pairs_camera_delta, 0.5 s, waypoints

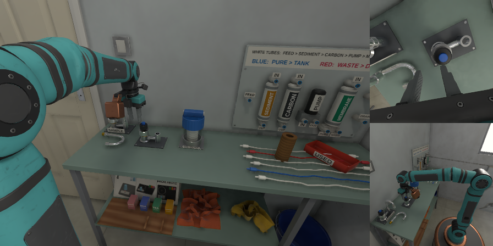R -239 -23 805, -1 85 53, 94 18 -28, 36. Camera 501, 3 -88 -47

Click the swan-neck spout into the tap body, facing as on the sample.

position x=-80 y=+68 z=+28 rotation rx=+14.9 ry=-10.6 rz=-7.2
